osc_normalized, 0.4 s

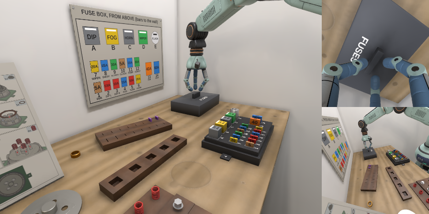R 509 -399 98, 0 0 -100, 98 -19 0, 32, tips 0 -24 147, 21 12 147, -21 12 146. Base. Camera 277 412 282, 44 -84 -31, -89 -45 -4

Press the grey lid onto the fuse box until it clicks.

[0.000, -0.004, -0.037, 0.004, 0.011, -0.001, 0.55, 0.000, 0.000, 0.000, 0.000, 0.000, 0.000, 0.000, 0.000, 0.000, 0.000, 0.000, 0.000]
